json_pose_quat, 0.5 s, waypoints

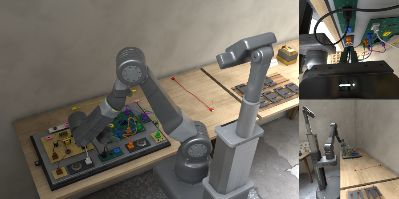R 311 235 123, 3 -70 -71, 100 3 2, 9. Base. Camera -741 671 1206, 69 -39 -61, -48 -88 2
{"arm": {"position": [0.311, 0.235, 0.123], "rotation": [0.277, 0.647, 0.661, -0.258], "gripper": 0.009}, "base": [0.000, 0.000, 0.000]}

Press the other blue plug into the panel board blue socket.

{"arm": {"position": [0.312, 0.234, 0.095], "rotation": [0.271, 0.652, 0.661, -0.254], "gripper": 0.000}}
